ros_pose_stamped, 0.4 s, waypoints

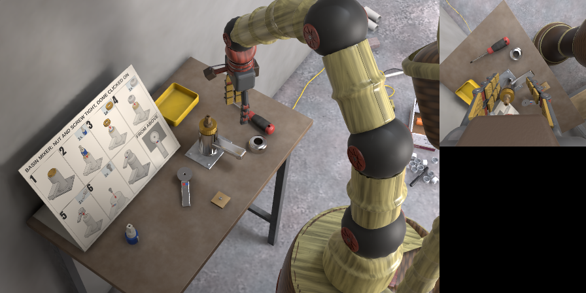R 409 -381 187, 0 -1 -100, -57 82 0, 67. Base. Camera 171 661 1493, 16 -56 -81, -96 -27 0
pose: {position: {x: 0.4093, y: -0.3812, z: 0.1871}, orientation: {x: 0.299, y: -0.954, z: 0.003, w: 0.002}}
gripper: {position: 0.0666}
base: {forward: 0.0000, left: 0.0000, turn_left: 0.000}

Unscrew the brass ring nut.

pose: {position: {x: 0.4839, y: -0.3562, z: 0.1867}, orientation: {x: 0.005, y: -1.000, z: 0.000, w: -0.001}}
base: {forward: 0.0000, left: -0.0001, turn_left: 0.000}
